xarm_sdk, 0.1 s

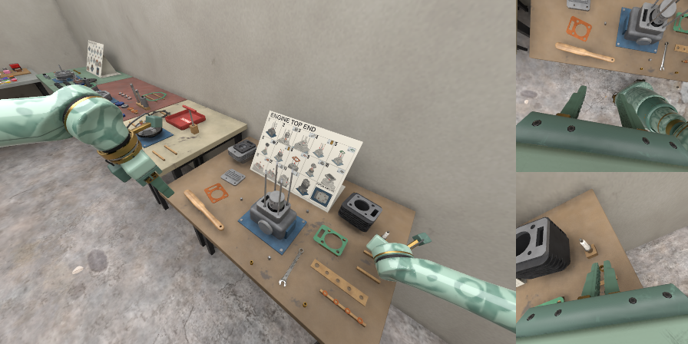R 440 -408 56, 48 -50 -72, -77 -64 -7, 9. L 486 239 301, 19 -18 -96, -70 -72 0, 55. Base. Head 0 41. Camera 151 0 641, 75 0 -66, 0 -100 0
right.set_servo_cartesian([440.2, -407.9, 56.4, -174.4, -43.8, -54.0])
right.set_gripper_position(68)
left.set_servo_cartesian([485.6, 238.7, 301.4, -179.9, -15.3, -44.2])
left.set_gripper_position(427)
base.move(0.0, 0.0, 0.0)
head.move(0.1, 41.4)

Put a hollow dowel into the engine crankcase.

right.set_servo_cartesian([460.0, -383.9, 94.0, -162.5, -47.9, -48.5])
right.set_gripper_position(0)
left.set_servo_cartesian([485.5, 238.7, 301.4, -179.9, -15.3, -44.2])
base.move(0.1, 0.0, 0.0)
